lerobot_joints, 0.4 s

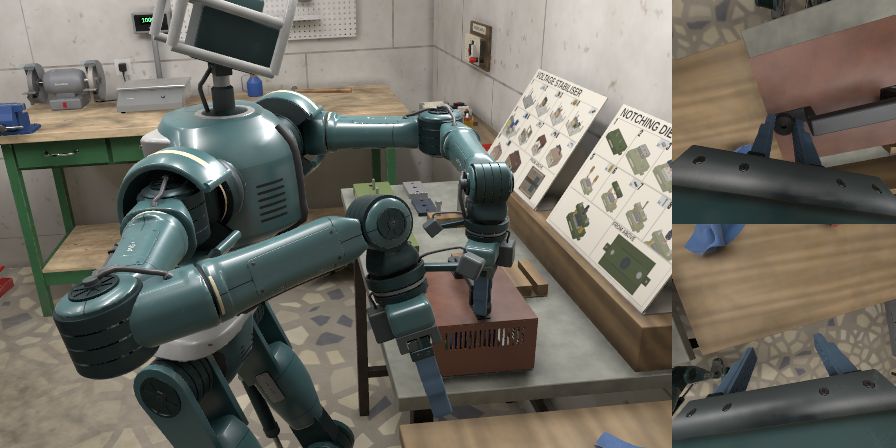R joints 92 75 -82 119 -102 89 22, 443 -354 1053, 33 -10 -94, 31 -93 21, 80. L joints 91 8 -91 80 -88 89 -115, 473 -24 988, 0 0 -100, 11 99 0, 25. Torso joints 417. Base. Camera 534 -976 1524, -28 88 -38, 96 29 -4
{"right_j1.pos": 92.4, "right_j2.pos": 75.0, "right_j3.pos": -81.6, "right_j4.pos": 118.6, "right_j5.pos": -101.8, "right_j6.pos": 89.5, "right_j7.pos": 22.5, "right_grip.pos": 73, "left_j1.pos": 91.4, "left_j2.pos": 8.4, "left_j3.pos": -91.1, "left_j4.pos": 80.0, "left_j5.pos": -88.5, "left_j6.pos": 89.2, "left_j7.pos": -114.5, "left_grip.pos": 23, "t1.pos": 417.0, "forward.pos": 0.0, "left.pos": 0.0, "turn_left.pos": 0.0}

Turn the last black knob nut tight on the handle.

{"right_j1.pos": 92.4, "right_j2.pos": 74.9, "right_j3.pos": -81.6, "right_j4.pos": 118.5, "right_j5.pos": -101.8, "right_j6.pos": 89.4, "right_j7.pos": 22.4, "right_grip.pos": 73, "left_j1.pos": 91.2, "left_j2.pos": 8.2, "left_j3.pos": -90.9, "left_j4.pos": 79.8, "left_j5.pos": -89.1, "left_j6.pos": 89.6, "left_j7.pos": -161.4, "left_grip.pos": 18, "t1.pos": 417.0, "forward.pos": -0.2, "left.pos": -0.1, "turn_left.pos": 0.0}
